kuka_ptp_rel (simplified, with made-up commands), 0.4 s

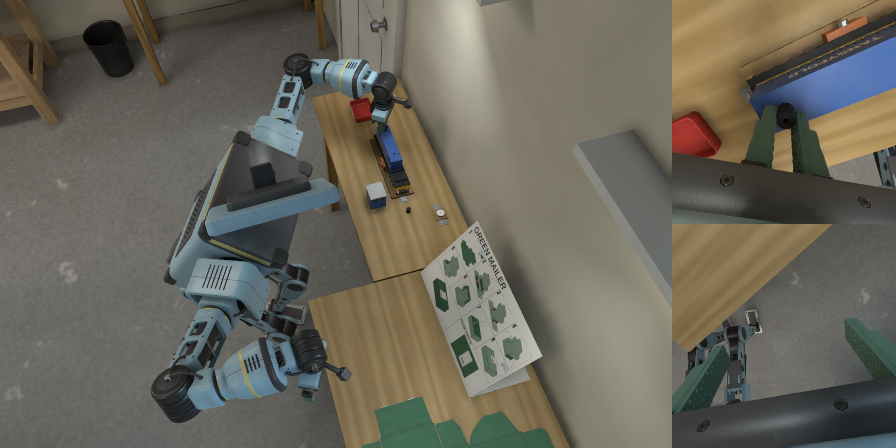R joints 42 113 12 119 121 -98 31, 350 -421 270, 0 0 -100, 0 -100 0, 110. L joints 93 97 -57 110 94 -94 3, 375 540 122, 1 1 -100, -19 -98 -1, 16. Torso joints 352. Base. Camera 535 -773 1645, -14 50 -86, 98 20 -4

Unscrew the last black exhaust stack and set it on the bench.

R: PTP_REL {A1 -0.22, A2 0.17, A3 0.16, A4 -0.01, A5 0.09, A6 0.13, A7 0.04}
L: PTP_REL {A1 -0.04, A2 -4.52, A3 1.65, A4 -3.51, A5 -1.82, A6 -2.32, A7 0.40}
L: GRIP(15.7)
